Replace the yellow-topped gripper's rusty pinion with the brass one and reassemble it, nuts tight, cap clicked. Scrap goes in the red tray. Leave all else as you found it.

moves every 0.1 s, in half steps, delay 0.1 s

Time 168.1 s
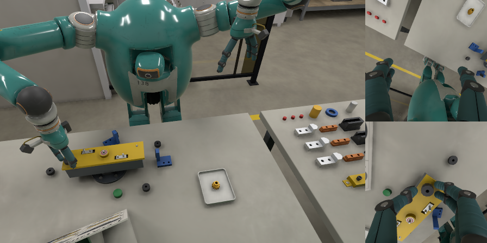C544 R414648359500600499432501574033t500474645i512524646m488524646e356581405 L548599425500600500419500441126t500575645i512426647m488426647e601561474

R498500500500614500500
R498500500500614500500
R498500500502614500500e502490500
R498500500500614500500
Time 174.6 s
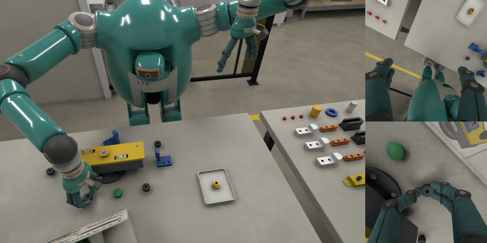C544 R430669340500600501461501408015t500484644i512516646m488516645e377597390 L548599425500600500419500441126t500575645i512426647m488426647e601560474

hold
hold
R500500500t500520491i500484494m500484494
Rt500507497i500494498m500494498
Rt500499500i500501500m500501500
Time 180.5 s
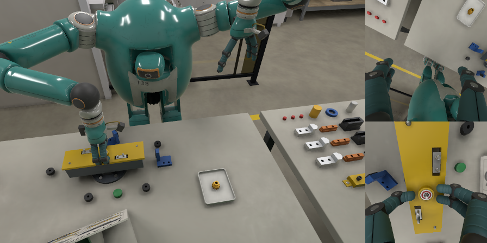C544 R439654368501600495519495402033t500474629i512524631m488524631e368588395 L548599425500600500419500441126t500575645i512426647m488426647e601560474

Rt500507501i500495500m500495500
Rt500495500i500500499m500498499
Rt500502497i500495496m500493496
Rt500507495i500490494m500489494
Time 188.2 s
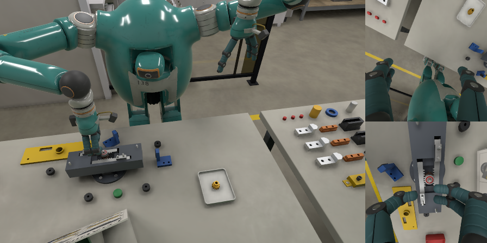C544 R436645369500600496518496402028t500476629i512521630m488521630e365583398 L548599425500600500419500441126t500575645i512426647m488426647e601560474

R516510495
R504504498
hold
hold
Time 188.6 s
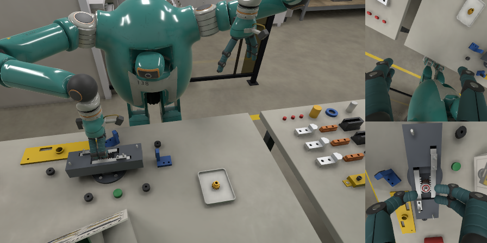C544 R439647368501600496519496402029t500476629i512523630m488522630e369584395 L548599425500600500419500441126t500575645i512426647m488426647e601560474

R498516502498500498500
R498532502
R498536500498500500500
R500530498t500504500i500496500m500496500
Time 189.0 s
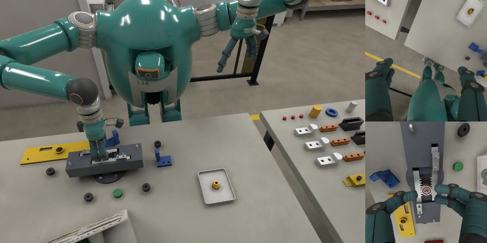C544 R439651369501600495518495402029t500476629i512523630m488523630e368586395 L548599425500600500419500441126t500575645i512426647m488426647e601560474

R500518500t500505500m500495500
R500506500i500495500
R500500500t500503500i500495500m500495500
Rt500502500i500496500m500495500
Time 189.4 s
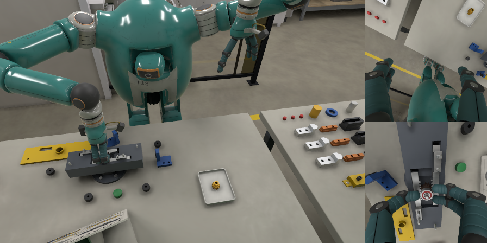C544 R439654368501600494519494402020t500481629i512518630m488518630e368588395 L548599425500600500419500441126t500575645i512426647m488426647e601560474

Rt500503500i500495500m500495500
Rt500503500i500495500m500495500
Rt500499500i500501500m500499500
Rt500501499i500500499m500499499
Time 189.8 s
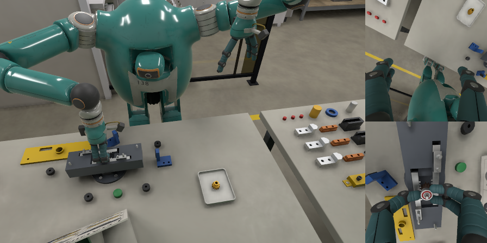C544 R439654368501600494519494402014t500482630i512514631m488514631e368588395 L548599425500600500419500441126t500575645i512426647m488426647e601560474

Rt500503497i500498498m500498498
R500498500t500503498
R500490500t500503499i500497499
R500482500
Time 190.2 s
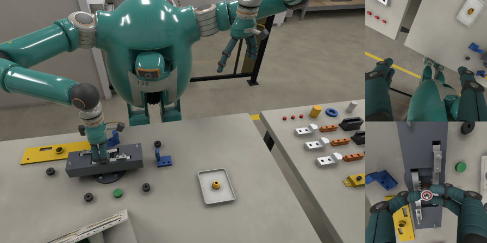C544 R439654368501600494519494402014t500483629i512514630m488513630e368588395 L548599425500600500419500441126t500575645i512426647m488426647e601560474

R500474500i500498500m500498500
R500472500
R500482500
hold
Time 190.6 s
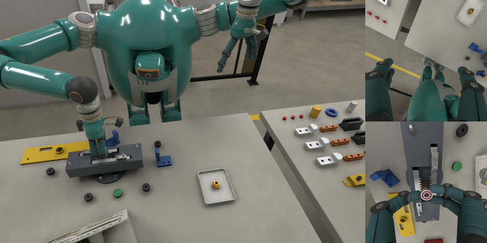C544 R439649368501600494519494402014t500483629i512514630m488514631e368586395 L548599425500600500419500441126t500575645i512426647m488426647e601560474

hold
R508482499
R520464499
R546462493t500503499i500497499m500497499
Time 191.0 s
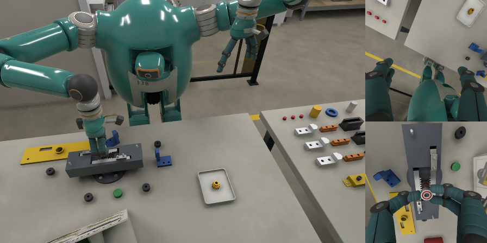C544 R440646368501600494518494402014t500483629i512514630m488513631e368585395 L548599425500600500419500441126t500575645i512426647m488426647e601560474

R566474491502500498500e556490470
R564498492
R550522493
R530536496
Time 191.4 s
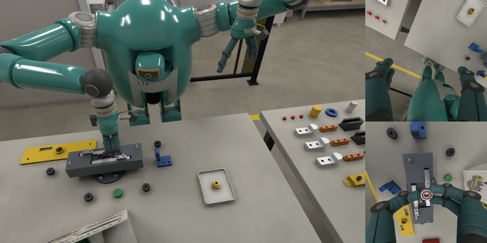C544 R453643367502600495518495402014t500483629i512514630m488513631e378583390 L548599425500600500419500441126t500575645i512426647m488426647e601561474

R512538499
R502524500500500498500
hold
hold
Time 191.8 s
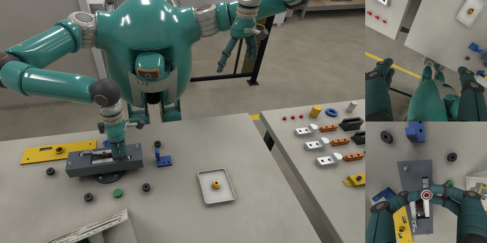C544 R455649366503600495518495402014t500483629i512514630m488513631e382587388 L548599425500600500419500441126t500575645i512426647m488426647e601561474

hold
R500500500500500498500
R500502498
R500506498502500498500
R500508500
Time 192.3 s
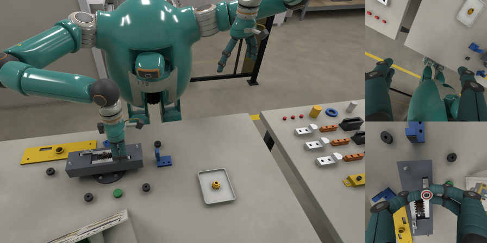C544 R455649366503600495518495402014t500483629i512514630m488513631e381587388 L548599425500600500419500441126t500575645i512426647m488426647e601561474

R500508500
R500510500
R500512500
R500512500
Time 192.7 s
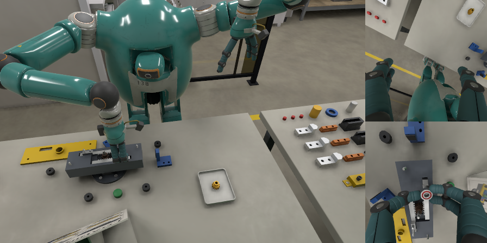C544 R455651366504600496518495402014t500483629i512514630m488513631e381589388 L548599425500600500419500441126t500575645i512426647m488426647e601561474

R500512500
R500512500
R500510500
R500508500
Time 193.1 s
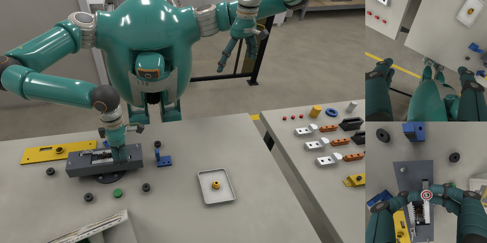C544 R455653366504600496518495402014t500483629i512514630m488513631e381590388 L548599425500600500419500441126t500575645i512426647m488426647e601561474

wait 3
Rt500502499i500498499m500498499
R500500500t500501500i500499500m500499500
Rt500499500i500501500m500501500
Rt500498500i500502500m500502500
Rt500496500i500504500m500504500
Rt500495500i500505500m500505500
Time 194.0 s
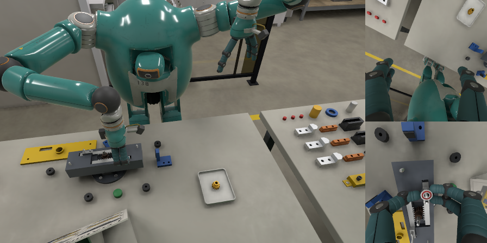C544 R455654366504600496518495402016t500482629i512515631m488514631e381590388 L548599425500600500419500441126t500575645i512426647m488426647e601561474

Rt500495500i500507500m500508500
Rt500497500i500505500m500506500
Rt500499500
hold
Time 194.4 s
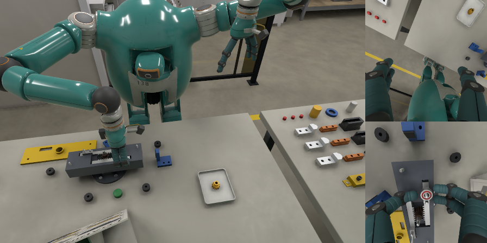C544 R455654366504600496518495402028t500476629i512521631m488521631e381590388 L548599425500600500419500441126t500575645i512426647m488426647e601561474

R500498500
R498482500
R494464500
R478462504500500502500
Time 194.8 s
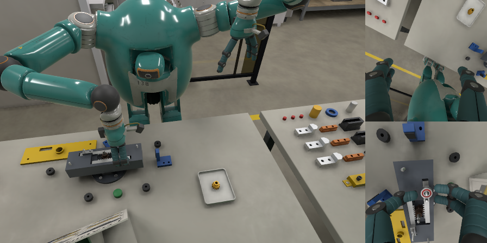C544 R455652366504600496518495402029t500476629i512522631m488522631e381590388 L548599425500600500419500441126t500575645i512426647m488426647e601561474

R458470507t500503500i500497500m500497500
R442484508498500504500t500504499i500498499m500498499
R436496508t500503500i500497500m500497500
R448508508t500501500i500499500m500499500
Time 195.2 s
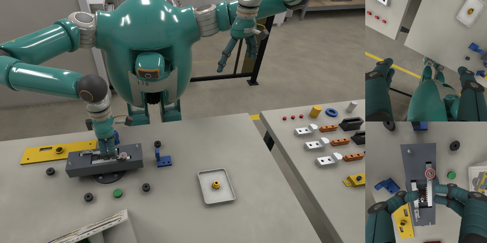C544 R445646368502600495518495402025t500479629i512521630m488521630e374586392 L548599425500600500419500441126t500575645i512426647m488426647e601561474

R468514504500500502500t500502499i500498499m500498499
R486512503t500499500i500499500m500499500
R496504500t500501499i500498499m500498499
Rt500499501i500500501m500500501
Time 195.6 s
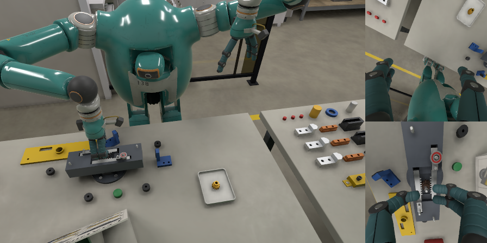C544 R439649369501600495519495402022t500480629i512519630m488519630e368586395 L548599425500600500419500441126t500575645i512426647m488426647e601561474

Rt500500501
R500502500
R500516500
R500532500
R500536500
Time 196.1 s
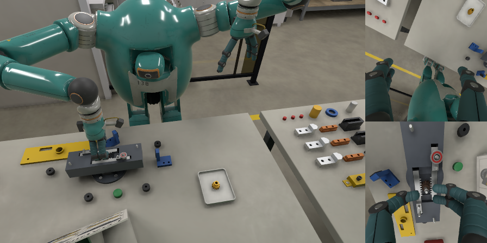C544 R439651369501600495519495402023t500480630i512519631m488519631e368586395 L548599425500600500419500441126t500575645i512426647m488426647e601561474

R500532498t500504500i500495500m500495500e504508498
R500520500t500505500
R500506500i500495500m500495500
Rt500503501i500495500m500495500
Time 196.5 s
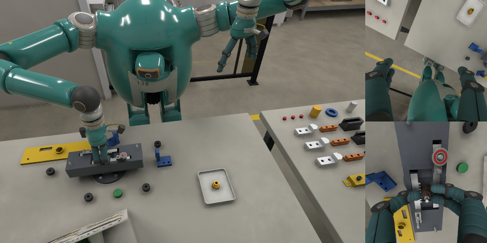C544 R439656368501600495518495402015t500484629i512515631m488515631e369588395 L548599425500600500419500441126t500575645i512426647m488426647e601561474

Rt500502501i500495500m500495500
Rt500503501i500495500m500495500
Rt500498500i500494500m500494500
Rt500500499i500499499m500499499
Rt500502498i500498498m500498498
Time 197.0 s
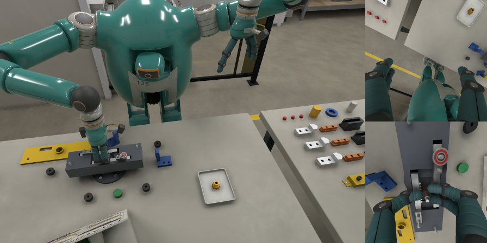C544 R439656368501600495519495402008t500486630i512510632m488510632e368588395 L548599425500600500419500441126t500575645i512426647m488426647e601561474

hold
R500498500t500504499i500498499m500498499
R500488500
R500476500
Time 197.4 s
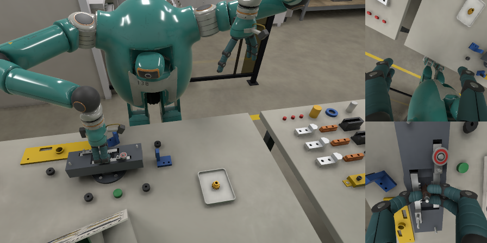C544 R439656368501600495519495402007t500486629i512510631m488510631e368588395 L548599425500600500419500441126t500575645i512426647m488426647e601561474

R500464500i500497498m500497498
R500458500
R500458500
R500464500
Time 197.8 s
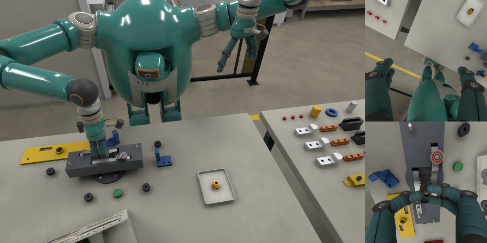C544 R439649368501600495518495402007t500486629i512510631m488510631e368585395 L548599425500600500419500441126t500575645i512426647m488426647e601561474

R500478500
hold
hold
hold
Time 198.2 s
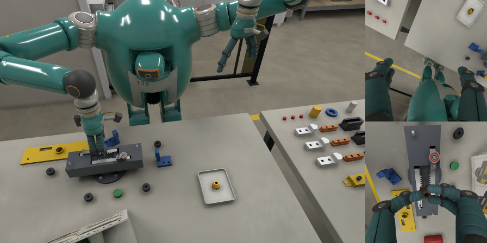C544 R439644368501600495518495402007t500486629i512510631m488510631e368583395 L548599425500600500419500441126t500575645i512426647m488426647e601561474

R492484499500504500500
R480472495500510500500
R451480485500522500500
R420500477500534500500
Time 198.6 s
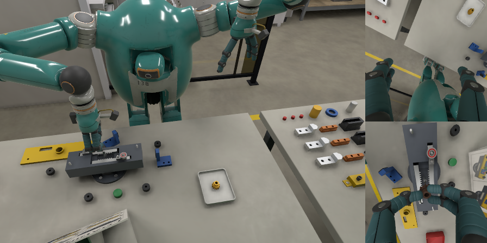C544 R436640367501600495513495401007t500486629i512510631m488510631e367582397 L548599425500600500419500441126t500575645i512426647m488426647e601561474

R396514471500544500500
R384518468500548500500
R379520466500550500500e448488554
R379522466500552500500
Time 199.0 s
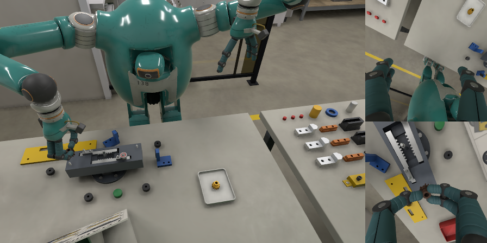C544 R413643361499600495480495402007t500486629i512510631m488510631e355581406 L548599425500600500419500441126t500575645i512426647m488426647e601561474

R379522466500552500500
R379522466500552502500
R379522466500552502500
R381522466498552500500
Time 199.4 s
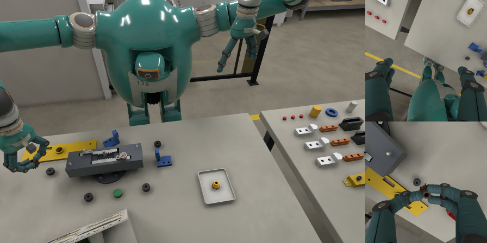C544 R387648354497600496444495417007t500486629i512510631m488510631e347579416 L548599425500600500419500441126t500575645i512426647m488426647e601561474

R379522466498552500500
R379520466498550500500
R381520466500550500500
R383522466500550502500e509512485
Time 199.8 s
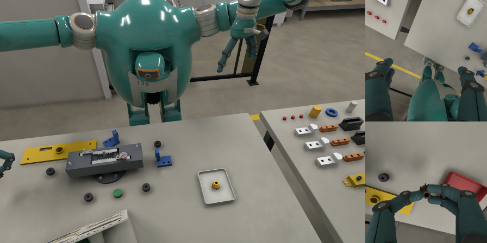C544 R360653347496600497417495444007t500486629i512510631m488510631e344581419 L548599425500600500419500441126t500575645i512426647m488426647e601561474

R396520469498546502500
R410516472498540502500
R434522480500528500500
R459522487500518500500
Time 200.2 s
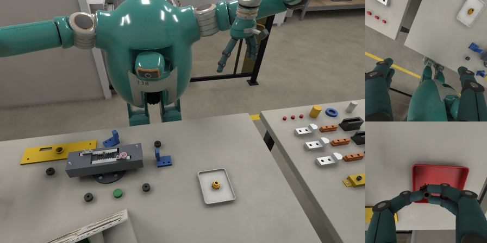C544 R338657341495600499404495474007t500486629i512510631m488510631e346584415 L548599425500600500419500441126t500575645i512426647m488426647e601560474

R481514493498508502500
R496504498498502502500
hold
hold
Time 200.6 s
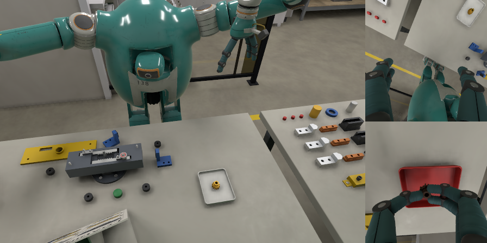C544 R335659339495600498402495480007t500486629i512510631m488510631e348587413 L548599425500600500419500441126t500575645i512426647m488426647e601560474

R492506505500502502500
R485514509500504502500
R483532511502506502500
R485548509
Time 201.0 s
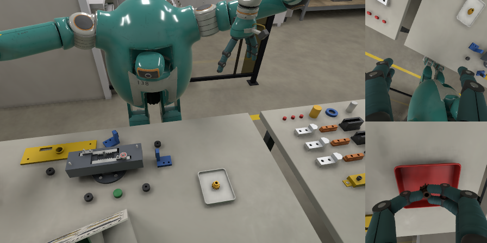C544 R332662341494600499402494482007t500486629i512510631m488510631e347588414 L548599425500600500419500441126t500575645i512426647m488426647e601560474

R492548505500502500500
R498536502
R500518500
hold
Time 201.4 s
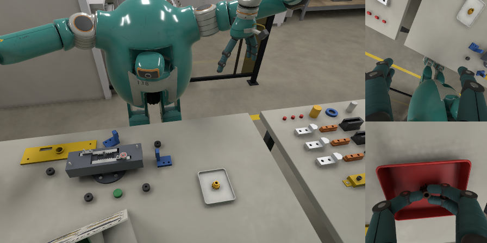C544 R331670342494600499402494483007t500486629i512510630m488510630e348592413 L548599425500600500419500441126t500575645i512426647m488426647e601560474

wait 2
R500502500
R500500500t500502500i500498499m500498499
Rt500501500i500499500m500499500
Rt500499500i500501500m500501500
Rt500498500i500502500m500502500
Rt500496500i500504500m500504500
Rt500495500i500505500m500505500
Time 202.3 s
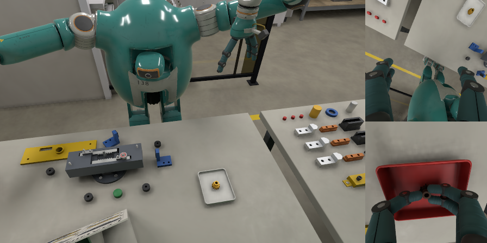C544 R331670342494600499402493483009t500485629i512511630m488511631e348592413 L548599425500600500419500441126t500575645i512426647m488426647e601560474

Rt500493501i500507500m500507500
Rt500494501
Rt500499500i500504500
hold
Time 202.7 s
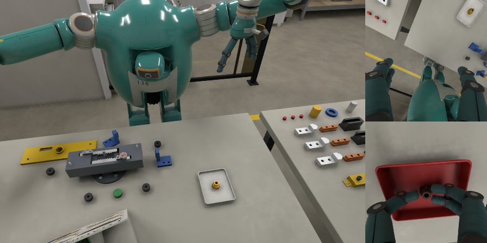C544 R331670342494600499402494483022t500478630i512517630m488517631e348592413 L548599425500600500419500441126t500575645i512426647m488426647e601560474

R500496500t500502500
R500476500
R500454500
R500446500
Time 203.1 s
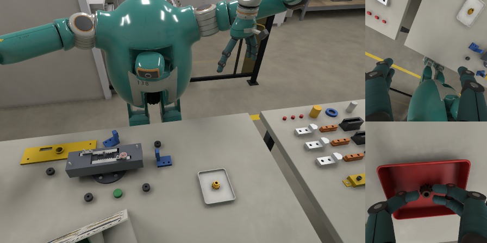C544 R331668342494600499402494483023t500479629i512519631m488519631e348591413 L548599425500600500419500441126t500575645i512426647m488426647e601560474

R502454500
R500474500
hold
R500500500
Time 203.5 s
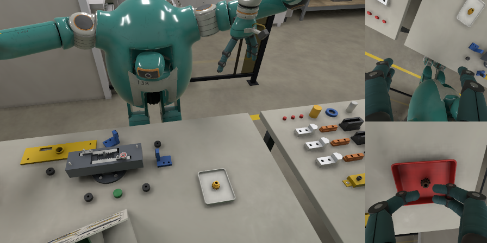C544 R331659342494600499402493483023t500479629i512519631m488519631e347587415 L548599425500600500419500441126t500575645i512426647m488426647e601560474

hold
hold
B500503500
B501508500
B502515500
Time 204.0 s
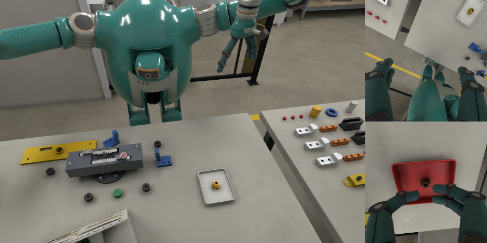C544 R331659342494600499402494483023t500479629i512519631m488519631e347587415 L548599425500600500419500441126t500575645i512426647m488426647e601560474

B503520500
B503525499
B503529499
B504532500
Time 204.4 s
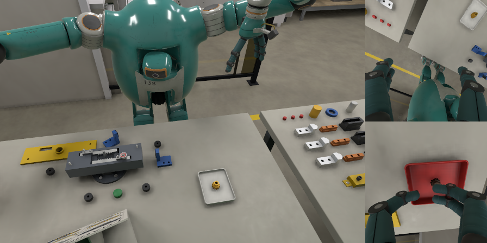C544 R339659342494600499402494483023t500479629i512519631m488519631e355587415 L556599425500600500419500441126t500575645i512426647m488426647e610560474

B504534500
B504536500
B504536499
B504535499
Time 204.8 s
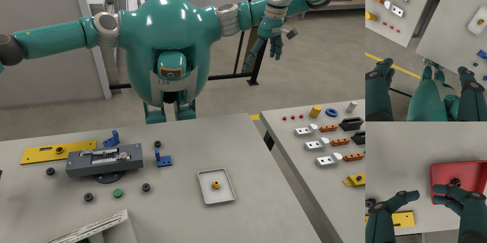C544 R354659344494600499402494483023t500479629i512519631m488519631e370587417 L571599426500600500419500441126t500575645i512426647m488426647e624560475

B504533500
B504530500
B503526500
B503522499
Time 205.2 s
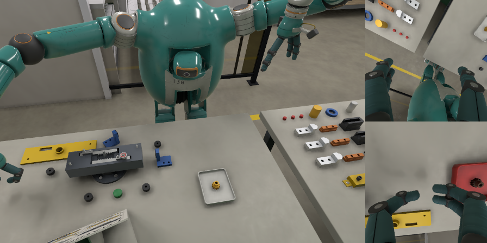C544 R369659345493600499402493483023t500479629i512519631m488519631e384587418 L586599428500600500419500441126t500575645i512426647m488426647e639560476

B502517500
B501511500
hold
hold
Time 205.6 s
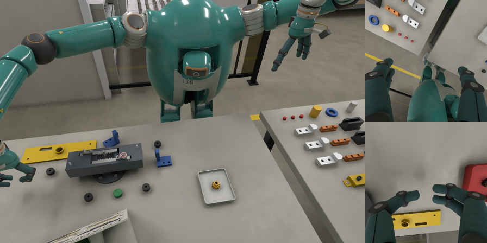C544 R376659346493600499402493483023t500479629i512519631m488519631e392587418 L594599428500600500419500441126t500575645i512426647m488426647e646560477

hold
hold
hold
R512480501500502500500
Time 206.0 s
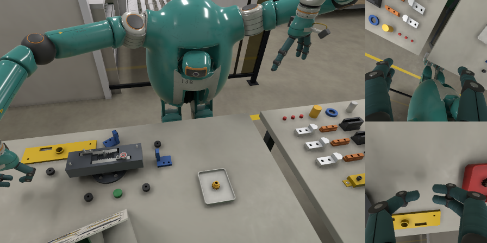C544 R376659346494600499402494484023t500479629i512519631m488519631e392587419 L593599428500600500419500441126t500575645i512426647m488426647e646560477

R524466500500504500500
R558470502500508500500
R592486503500512500500
R619498503500514500500
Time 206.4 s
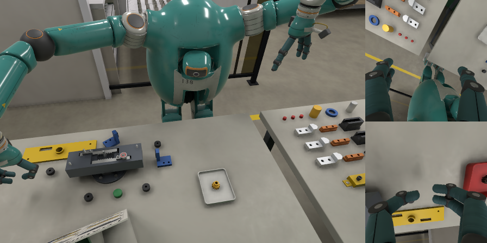C544 R382654346494600499401494487023t500480629i512519631m488519631e391584420 L593599428500600500419500441126t500575645i512426647m488426647e646560477

R629502503502516500500
R633504504502518500500
R633504504500518500500
R633502504500518500500
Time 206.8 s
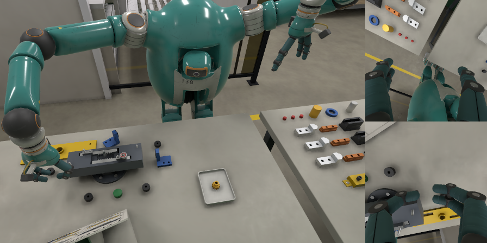C544 R409654347493600500400493498023t500480629i512519631m488519631e393583417 L593599428500600500419500441126t500575645i512426647m488426647e647560477

R633502504500518500500e541506455
R633504502500518500500e549508450
R633504502502518500500e556510448
R633506504502518500500
